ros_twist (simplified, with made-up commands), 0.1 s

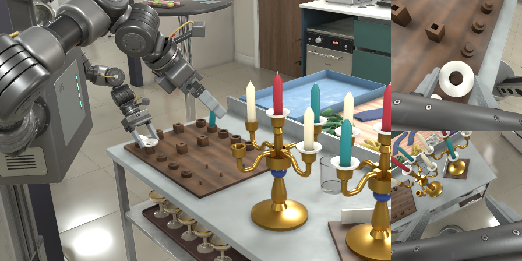R 498 -276 525, 55 30 -78, 39 -92 -8, 110. L 225 593 60, 46 -39 -80, -64 -77 0, 65. Camera 541 -1300 889, -6 92 -39, 100 4 -7

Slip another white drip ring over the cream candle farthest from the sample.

right_twist: {linear: {x: 0.000, y: -0.001, z: 0.000}, angular: {x: 0.00, y: 0.00, z: 0.00}}
right_gripper: {position: 0.110}
left_twist: {linear: {x: 0.074, y: -0.077, z: 0.150}, angular: {x: 0.00, y: 0.00, z: 0.00}}
left_gripper: {position: 0.063}
